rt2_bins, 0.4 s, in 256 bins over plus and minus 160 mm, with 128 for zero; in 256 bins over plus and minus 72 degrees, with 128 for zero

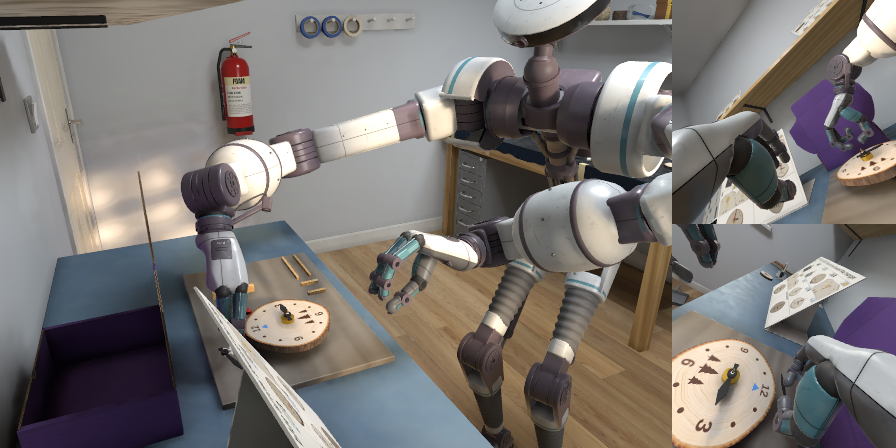R 878 -162 57, 0 0 -100, 53 85 0, 7, tips 24 38 133, 27 78 136, 9 54 93. L 702 37 126, 81 -10 -58, -57 8 -82, 31, tips 21 -32 153, 30 -83 155, 6 -84 154. Base. Camera 1281 524 551, -64 -67 -37, -72 70 -2

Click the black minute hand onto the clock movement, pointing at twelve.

0 149 120 117 128 128 138 239 128 128 128 128 128 128 128 128 128 128 128 128 128 128 128 189 128 128 128 128 128 128 128 128 128 128 128 128
